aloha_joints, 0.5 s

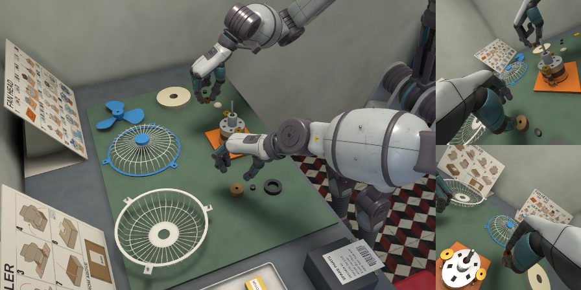R joints 27 35 -23 124 18 -87 36, 602 -206 157, 5 0 -100, 100 -1 5, 3, tips 21 42 153, 24 77 154, 9 55 79. L joints 89 50 -109 110 35 -23 46, 632 72 103, 14 -16 -98, -65 73 -21, 44, tips 21 -26 153, 34 -90 154, 9 -90 154. Torso joints 550. Base. Camera 943 701 844, -28 -68 -68, -92 40 -2
[1.561, 0.871, -1.911, 1.926, 0.619, -0.397, 0.795, 0.37, 0.021, -0.026, 0.153, 0.034, -0.090, 0.154, 0.009, -0.090, 0.154, 0.468, 0.607, -0.396, 2.172, 0.321, -1.521, 0.634, 0.03, 0.021, 0.042, 0.153, 0.024, 0.077, 0.154, 0.009, 0.055, 0.079, 0.550, 0.000, 0.000, 0.000]

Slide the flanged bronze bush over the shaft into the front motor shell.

[1.561, 0.872, -1.911, 1.927, 0.618, -0.398, 0.795, 0.37, 0.021, -0.026, 0.153, 0.034, -0.090, 0.154, 0.009, -0.090, 0.154, 0.541, 0.649, -0.425, 2.263, 0.596, -1.497, 0.406, 0.00, 0.022, 0.053, 0.149, 0.025, 0.066, 0.151, 0.009, 0.055, 0.079, 0.550, 0.000, 0.000, 0.000]
